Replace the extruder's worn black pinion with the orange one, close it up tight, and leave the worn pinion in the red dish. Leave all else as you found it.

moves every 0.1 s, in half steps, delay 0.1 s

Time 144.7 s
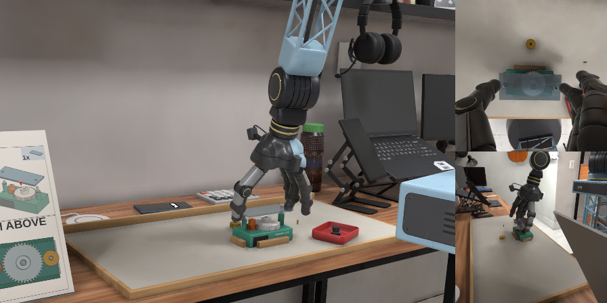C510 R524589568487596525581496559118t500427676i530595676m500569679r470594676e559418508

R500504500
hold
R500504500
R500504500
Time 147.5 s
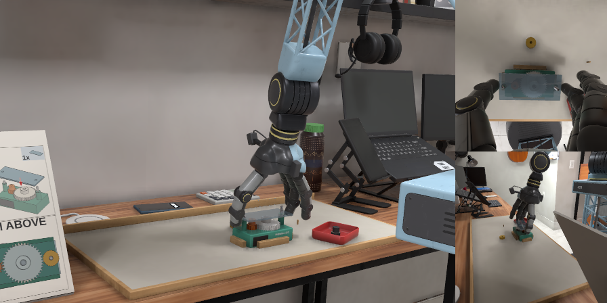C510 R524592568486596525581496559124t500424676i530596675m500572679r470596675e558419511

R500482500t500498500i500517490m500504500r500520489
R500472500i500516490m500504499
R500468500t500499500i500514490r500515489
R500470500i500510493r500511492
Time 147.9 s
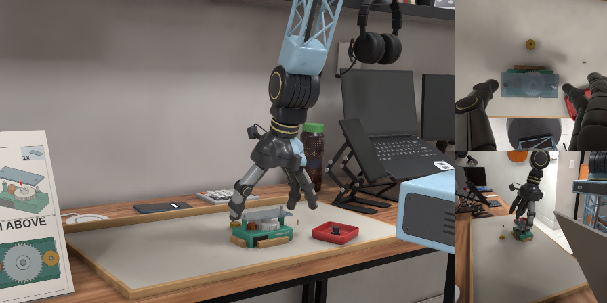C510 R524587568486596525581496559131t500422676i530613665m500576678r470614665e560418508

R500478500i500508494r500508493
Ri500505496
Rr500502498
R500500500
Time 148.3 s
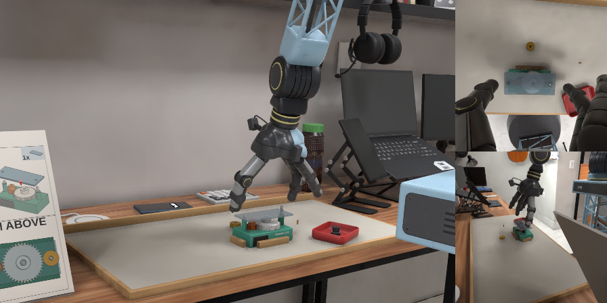C510 R524584568486596525581496559132t500421676i530623658m500577678r470623658e561415503

Ri500501499
R500496500500496500500t500502500m500497500
R499492504500488498500t500506500m500493500
R495488509499476496500t500509500m500491500
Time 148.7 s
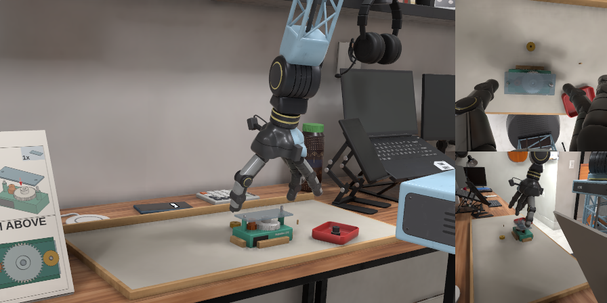C510 R524583568486596525579496562127t500424676i530624657m500574678r470624657e562415504

R493488511501464494500t500510500m500489500
R492490515501454494500t500508500m500489500
R490492517501442492500t500506500m500489500
R488492520503436492500t500506499m500489500
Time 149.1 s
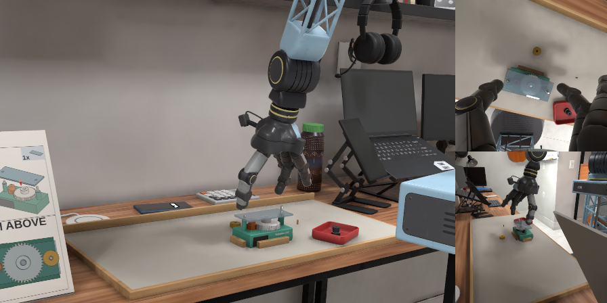C510 R522581570484596521559492580106t500432676i530624657m500562678r470624657e566414507

R485492522503432492500t500507499m500489500
R486494520501432490500t500508500m500489500
R487498522501432490500t500509500m500489500
R484500520503434492500t500509500m500488500
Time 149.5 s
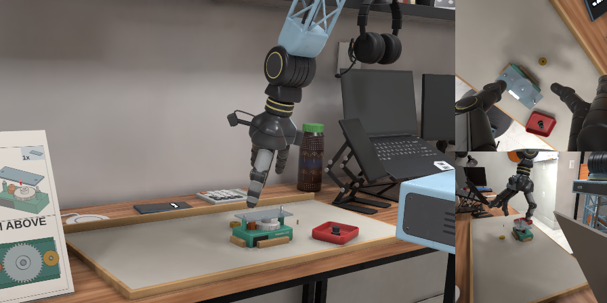C510 R519580574482597515512487598085t500440676i530624657m500549678r470624657e573414517

R484500520503434492500t500509500m500488500
R486500520501434490500t500509500m500488500
R486504520501432490500t500510500m500489500
R486506520501432492500t500511500m500495500
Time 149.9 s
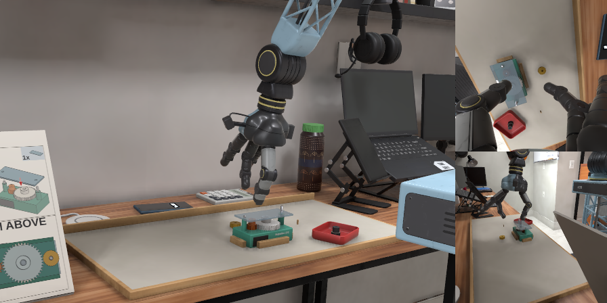C510 R516580578484598508463487592061t500450676i530624657m500534678r470624657e577417526

R484508520503434492500t500511500m500495500
R484508520503434490500t500512500
R484510518503432490500t500512500
R484514520503434490500t500502499i500499501m500495499r500499501
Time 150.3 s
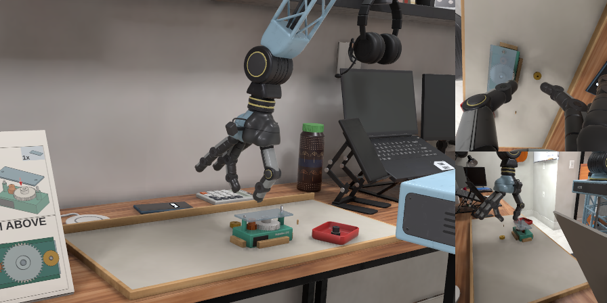C510 R513581583488599503422489562042t500463676i530625657m500528678r470624657e578422535

R486518520503434492500t500501500i500501500m500499500r500501500
R484524518501436492500t500502500
R488526516501444492500t500504500
R488530514503454494500t500505500
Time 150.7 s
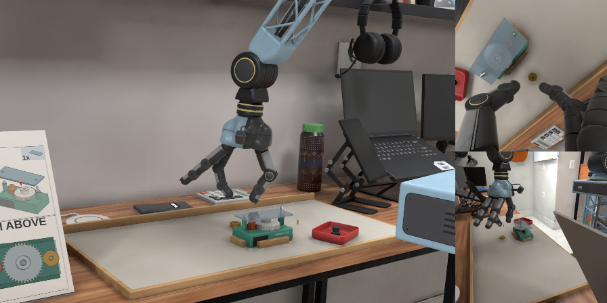C510 R510585587494600500402495518036t500466676i530625657m500527678r470625656e578428544

R489534509503462494500t500505499i500499501m500492498r500497503
R493536507501472496500t500500501i500500499m500501500r500499500
R497532504502484498500t500501500
R500522502i500502498r500501499e498516514
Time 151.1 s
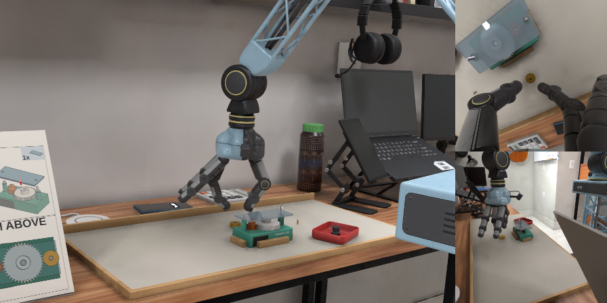C510 R508593588498600500400498493031t500470676i530622659m500524677r470623659e574435550

R500510500500498500500i500505496r500503497e503508510
Rr500503497
Ri500503497r500505496
hold
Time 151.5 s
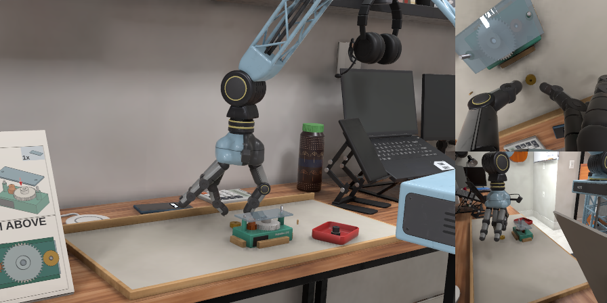C510 R508595589499600500400499491033t500470676i530625657m500527678r470621661e574437552

R500504500
R500516500r500503497
R500526500
R500532500
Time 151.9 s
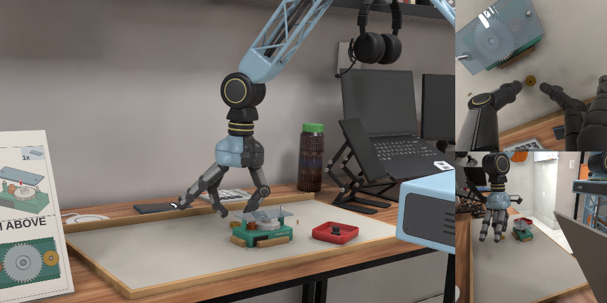C510 R508598589499600500400499491033t500470676i530625657m500527678r470623659e573439553

R500526500r500503497
R500518498
R500510500
hold
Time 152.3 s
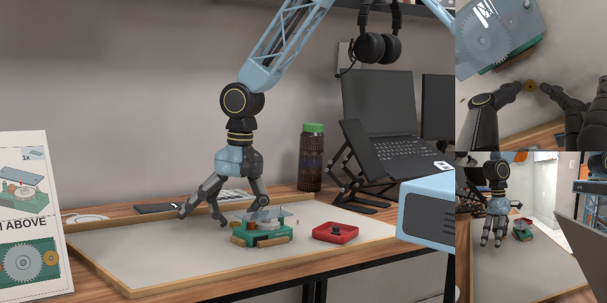C510 R508602588499600500400499491033t500470676i530625657m500527678r470622659e571441554

hold
Rr500502498
Rt500504500m500496500
hold
Rt500504500m500496500r500503497
Rt500504500m500496500
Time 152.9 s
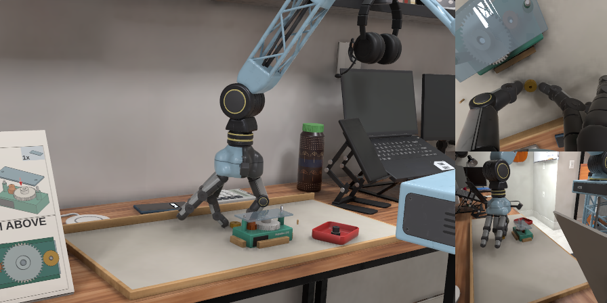C510 R508602589499600500400499491027t500473676i530625657m500524678r470621660e571442554

Rt500504500m500496500
Rt500505500m500496500
Rt500505500m500501500
Rt500503499i500499501m500497499r500503497
Rt500505498i500494506m500491497r500500499
Rt500508497i500493506m500486495r500496503
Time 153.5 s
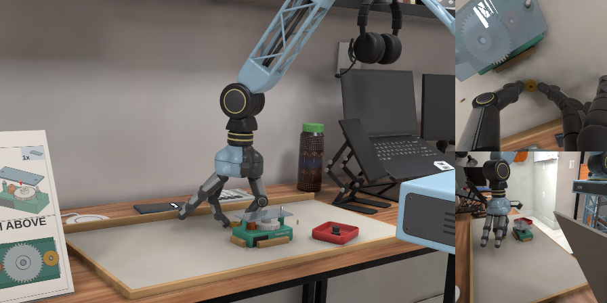C510 R508602589499600500400499491022t500476676i530624657m500522678r470620661e571442554

R500500500500500502500i500493506r500494505
R500496500t500509497i500492506m500488496r500495504
R500486500500498502500i500492506r500496503
R502476500500496500500i500492506
